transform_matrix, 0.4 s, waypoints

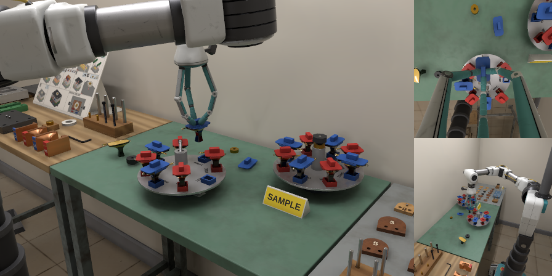R 510 -127 160, 3 -3 -100, -41 -91 1, 9, tips 0 -10 199, 10 7 200, -8 6 198. Base. Camera -134 -880 496, 63 69 -36, 73 -68 -3
matrix: 0.910 -0.414 0.027 0.510 -0.413 -0.910 -0.028 -0.127 0.036 0.014 -0.999 0.160; gripper: 0.009; thumb: 0.000 -0.010 0.199; index: 0.010 0.007 0.200; middle: -0.008 0.006 0.198
base: 0.000 0.000 0.000

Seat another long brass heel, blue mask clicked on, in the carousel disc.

matrix: 0.917 -0.397 0.029 0.514 -0.396 -0.918 -0.032 -0.142 0.039 0.018 -0.999 0.123; gripper: 0.000; thumb: 0.000 0.000 0.195; index: -0.003 -0.003 0.194; middle: 0.001 0.001 0.194
